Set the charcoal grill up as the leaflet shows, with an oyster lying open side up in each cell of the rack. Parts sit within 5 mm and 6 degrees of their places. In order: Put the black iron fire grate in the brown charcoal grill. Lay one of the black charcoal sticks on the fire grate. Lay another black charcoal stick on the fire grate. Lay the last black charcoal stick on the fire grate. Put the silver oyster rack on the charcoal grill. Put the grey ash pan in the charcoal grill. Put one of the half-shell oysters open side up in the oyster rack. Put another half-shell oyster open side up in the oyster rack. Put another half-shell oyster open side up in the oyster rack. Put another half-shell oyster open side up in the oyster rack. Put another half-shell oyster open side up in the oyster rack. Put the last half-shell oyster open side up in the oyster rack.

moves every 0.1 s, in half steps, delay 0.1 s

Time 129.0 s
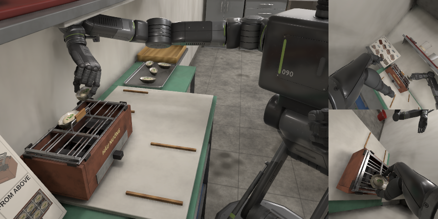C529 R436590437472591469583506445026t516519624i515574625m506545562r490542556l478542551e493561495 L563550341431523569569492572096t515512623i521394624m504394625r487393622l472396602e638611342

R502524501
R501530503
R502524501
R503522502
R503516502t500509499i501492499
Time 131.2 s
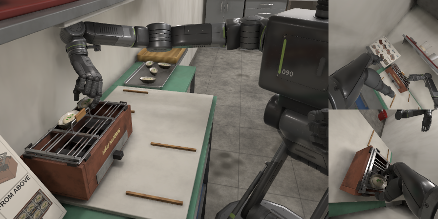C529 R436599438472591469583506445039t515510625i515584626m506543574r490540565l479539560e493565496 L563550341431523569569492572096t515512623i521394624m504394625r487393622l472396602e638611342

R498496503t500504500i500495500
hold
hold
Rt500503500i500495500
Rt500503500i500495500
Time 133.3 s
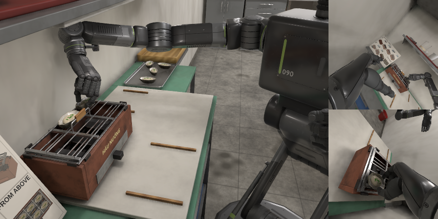C529 R435598437473591469584507446016t515525623i516568625m506543570r490540562l479540556e493564494 L563550340431523569569492572096t515512623i521394624m504394625r487393622l472396602e638611342

Rt500495501i500503500
Rt500487501i500510501m500500502r500500501l500500501
Rt500484500i499513500r500500502l500499502
Rt501484500m500500503r500500502l500499503
Rt500495500i500506500r500500502l500500502
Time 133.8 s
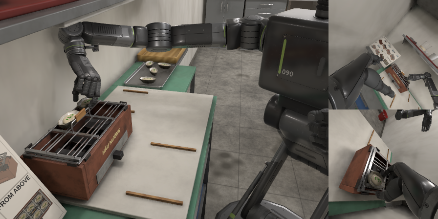C529 R435599437473591469584507446036t515511624i515579625m506543572r490540564l478539557e493564494 L563550341431523569569492572096t515512623i521394624m504394625r487393622l472396602e638611342

Rt500501500m500500502r500500502
Ri500502500l501500501
Ri500501500
R503498499
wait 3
R505498508495498504500
R509500515490496508500
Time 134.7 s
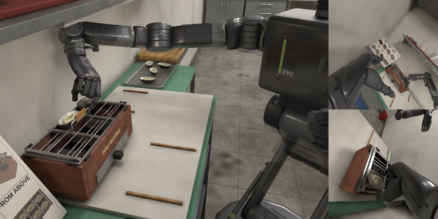C529 R435599437473591469584506446040t515509624i515584625m506543574r490540566l479539560e493564494 L563550341431523569569492572096t515512623i521394624m504394625r487393622l472396602e638611342

R511502523485494512500
R512502526483492513500
R511500523485492512500
R509500515490494508500
R507498507
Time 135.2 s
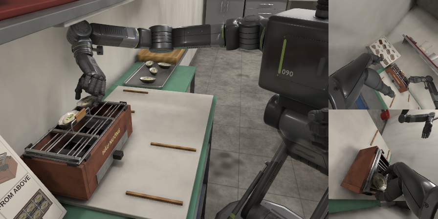C529 R437599441467584458586508449040t515509624i515584625m506543574r490540566l479539560e495569506 L563550341431523569569492572096t515512623i521394624m504394625r487393622l472396602e638611342

R503498502497500501500
hold
Rt500503500i500497500
Rt500505500i500494500
hold
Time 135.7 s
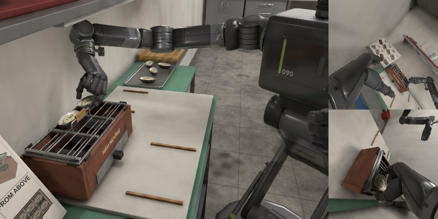C529 R437599442466583455586508450039t515510624i515584625m506543574r490540566l479539560e496570509 L563550341431523569569492572096t515512623i521394624m504394625r487393622l472396602e638611342

Rt500504500i500495500
Rt500504500i500495500
Ri500495500
Rt500503500i500495500
Rt500504500i500501500
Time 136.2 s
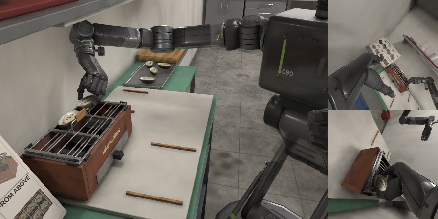C529 R437599442466583455586508450028t515516624i515576625m506543574r490540566l479539560e496570509 L563550341431523569569492572096t515512623i521394624m504394625r487393622l472396602e638611342

Ri500501500
Rt500502500i500497500
Rt500505499i501491499m500500498r500501498l500500498
Rt500509499i501487498m500500497r500500497
Rt500510499m500500497l501500497
R502494501t500511499i501487498m500500497r500500497
R502490501t501511498m500500497r500500497l501501497
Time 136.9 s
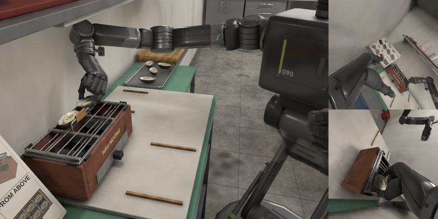C529 R437599442466583455586508450025t515519624i515575625m506543571r490540564l479539557e496570509 L563550341431523569569492572096t515512623i521394624m504394625r487393622l472396602e638611342

R502488501t501510498m500500497r500500497
Rt501511498m500500497r500500497l500500498
Rm500500497r500500497l500500498
hold
Rm500500497r500501498l500501498
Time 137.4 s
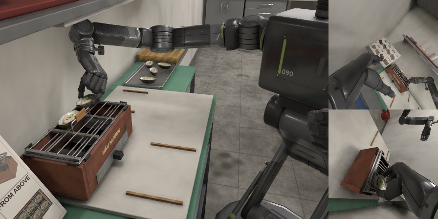C529 R437598442466583455586508450025t515519624i515574625m506543567r490540559l479540554e496569508 L563550341431523569569492572096t515512623i521394624m504394625r487393622l472396602e638611342

hold
hold
R502498497500492500500m500501499r499501499l500501499
R501498491499482502500
R499498486499474502500
R498498487502472501500m500501499r500501499
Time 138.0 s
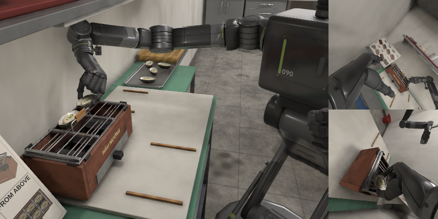C529 R437598441469582452590508456025t515519624i515574625m506544563r490541557l478541551e495569506 L563550341431523569569492572096t515512623i521394624m504394625r487393622l472396602e638611342

R499500490502478501500
R501504494500486500500t500508499i501491499
R504504498500494500500t500503500i500497500
Rt500499500i500501500m500499501r500499500
Rt500499500i500501500
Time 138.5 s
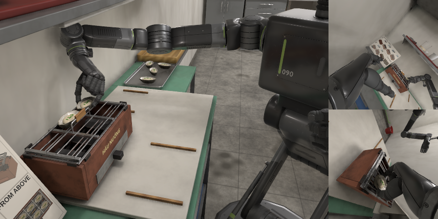C529 R437599439476582449595509469027t515518624i515574626m506545562r490542556l478541551e493566496 L563550341431523569569492572096t515512623i521394624m504394625r487393622l472396602e638611342

Rt500498500i500502500
Rt500498500i500502500
Rt500494500i500506500m500500502r500500502l500499501
Rt500495500m500499506r500500504l501498503
Rm500500506r500499503l500498505
Rm500500506r500499506
